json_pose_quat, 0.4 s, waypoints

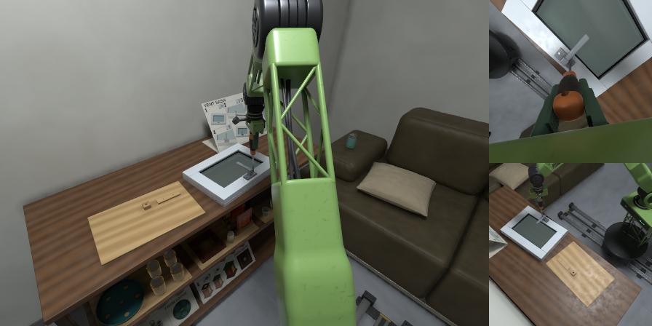R 852 -272 199, 0 0 -100, 99 -15 0, 31. Camera 20 158 738, 75 -35 -56, -42 -91 0
{"arm": {"position": [0.852, -0.272, 0.199], "rotation": [0.000, -0.758, -0.652, -0.001], "gripper": 0.031}}

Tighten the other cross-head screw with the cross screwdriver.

{"arm": {"position": [0.852, -0.272, 0.197], "rotation": [-0.001, -0.928, -0.374, -0.001], "gripper": 0.001}}
